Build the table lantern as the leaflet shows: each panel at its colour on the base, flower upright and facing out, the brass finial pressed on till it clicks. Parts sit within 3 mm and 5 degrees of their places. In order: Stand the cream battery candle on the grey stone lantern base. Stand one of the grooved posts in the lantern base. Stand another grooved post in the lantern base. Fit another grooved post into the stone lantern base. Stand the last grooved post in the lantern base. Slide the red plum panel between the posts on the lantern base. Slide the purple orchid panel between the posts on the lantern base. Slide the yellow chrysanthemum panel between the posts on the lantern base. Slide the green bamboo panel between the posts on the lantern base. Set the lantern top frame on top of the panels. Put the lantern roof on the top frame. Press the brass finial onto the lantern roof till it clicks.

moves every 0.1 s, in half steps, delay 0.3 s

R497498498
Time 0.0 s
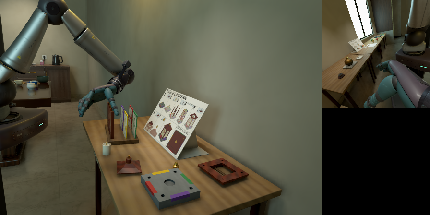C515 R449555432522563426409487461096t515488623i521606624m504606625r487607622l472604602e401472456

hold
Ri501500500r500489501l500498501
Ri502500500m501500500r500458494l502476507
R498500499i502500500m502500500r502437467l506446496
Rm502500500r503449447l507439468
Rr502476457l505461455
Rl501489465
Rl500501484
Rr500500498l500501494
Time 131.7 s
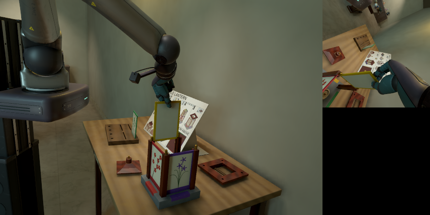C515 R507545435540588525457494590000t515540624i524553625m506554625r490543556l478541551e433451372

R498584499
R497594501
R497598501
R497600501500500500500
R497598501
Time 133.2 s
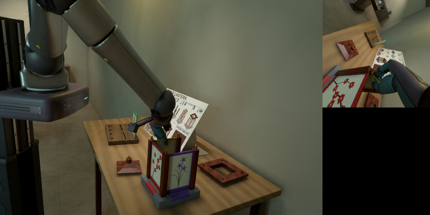C515 R507580435540588526457493590000t515540624i524553625m506554625r490543556l478541551e449474363

Rt500499500i500501500m500501500
R497498501t500497500i501503500m500503500
Rt500495500i500505500m500505500
Rt501491500i500510500m500509500r500498504l500500503
Rt501493500i500508500m500506501r500499503l500499503
Rr500498507l501498506
R498494499t500499500i500501500r500500504l500499503
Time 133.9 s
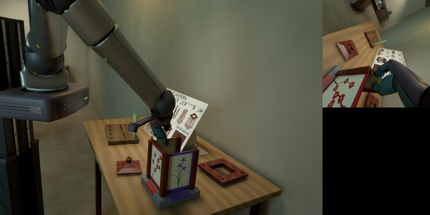C515 R507580435540588526457493590008t514535624i524558625m506559625r490543556l478541551e449474363

R497468501500498500500r500500504
R497440505500496500500r500500502l500500502
R492416528500486500500r500500502
R486408557500476500500r500500502
R478424592502464501500r500500502l501500501
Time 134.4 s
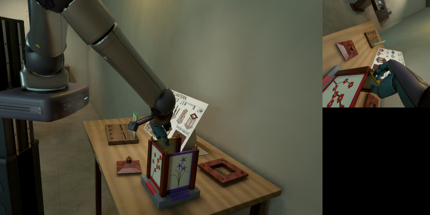C515 R507578435540588526456493590019t515530625i524564625m506564626r490541563l478540556e449473363

R472448617502458501500r500499501l501500501
R470472629503454499500r500499501
R469488631503452499500l500499501e576508563
R466496627503450499500
R467500623502450501500
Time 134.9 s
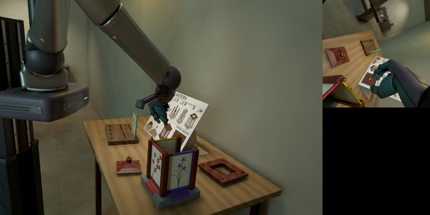C515 R504564449534588533440493580019t515530625i524564625m506564626r490541566l479540559e449464370

R464500619502450501500
R464502616502450501500
R462502615502450501500
R461502612502450501500
R457502612502450501500
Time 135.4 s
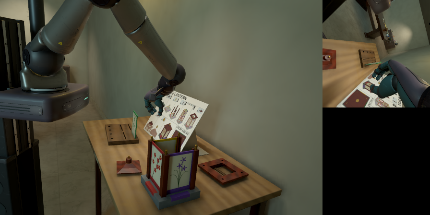C515 R497563474521587544417492555019t515530625i524564625m506564626r490540566l479539560e464466383

R453502610502450501500
R451502611502450501500
R446502610502450501500e548532617
R442502612502450501500e541532624
R439504615502450501500e535536630
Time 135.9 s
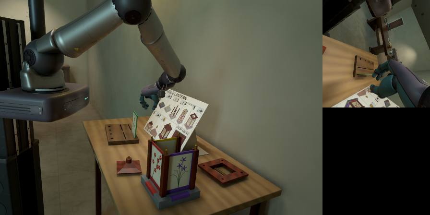C515 R488564497504587549403491524019t515530625i524564625m506564626r490540566l479539560e478473400

R435512617502452501500e530544638
R435522617502454501500
R440540604502458501500
R449554586502464501500
R465562556502472501500
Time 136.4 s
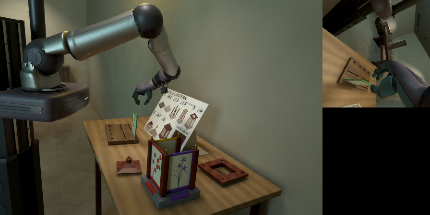C515 R478565517488587548401490494019t515530625i524564625m506564626r490540566l479539560e486479424

R478558531500482500500
R490542513500490500500
hold
hold
hold
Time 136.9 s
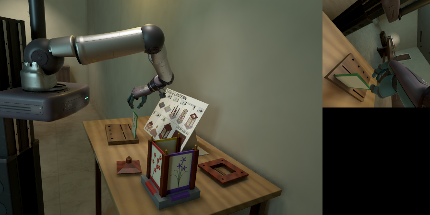C515 R468576533476586544405489470019t515530625i524564625m506564626r490540566l479539560e488491446

hold
hold
hold
R499498497
R499498494
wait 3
R498498499
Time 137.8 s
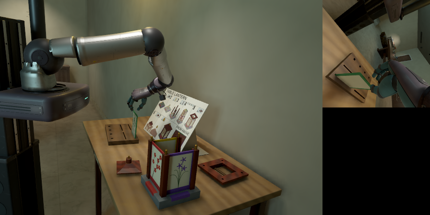C515 R468578534475586544406489469019t515530625i524564625m506564626r490540566l479539560e488493447

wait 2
R498514499
R500530500
R500540500
R500540500
R498530499
R497520498
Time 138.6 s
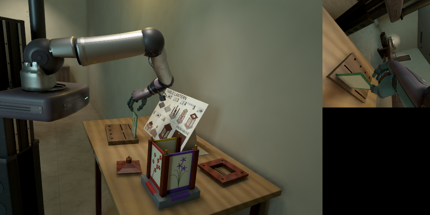C515 R469579533475586544406489469019t515530625i524564625m506564626r490540566l479539560e488494448

hold
hold
R498500499
hold
hold
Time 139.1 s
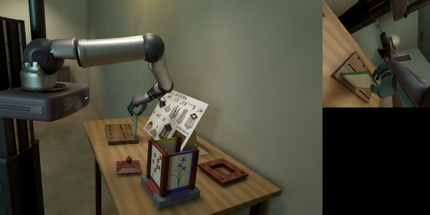C515 R469585534475586544406489469019t515530625i524564625m506564626r490540566l479539560e489498449

hold
R497502498t500506500i500495500m500494500
R497504498
R498506496t500506500i500495500m500494500
Rt500505500i500495500m500494500
R499502497t500505500i500495500m500494500
R498500499t500505500i500494500m500494500
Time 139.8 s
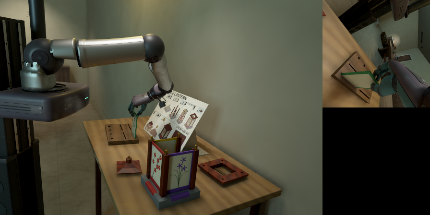C515 R469586534475586544406489469010t515534625i524560625m506559626r490540566l479539560e489499449

Rt500501500i500494500m500499499
Rt501505498i499498499m500497498r500500499
Rt501511496i499497498m500495497r500500497l501501498
Rt502515494i498496497m500493496
Rr500500497l501501497
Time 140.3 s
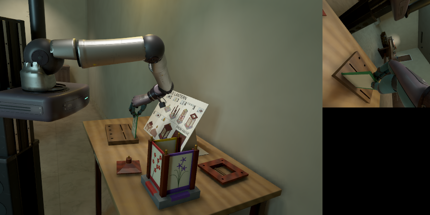C515 R469587534475586544406489469002t515537625i524553626m506554626r490540566l479539560e489499449

Rm499492496r500500497
R497496498t501513496i499494498r500500497l500500498
R497478498r500500497l500500498
R499456497500502500500
R505428489500514500500i499495498r500500497l500501498
R512410477500528500500
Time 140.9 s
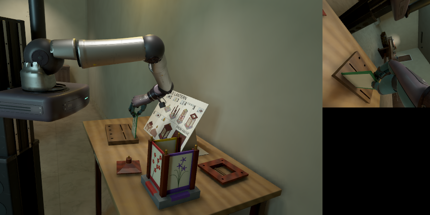C515 R469587534475586544406489469000t515539624i523554625m506554625r490540561l479540556e489499449

R527404453500546500500r500501498l500501498
R542406432501560498500
R554418416501570498500
R557430411501574498500r499501499l500501498
R558442409500576500500
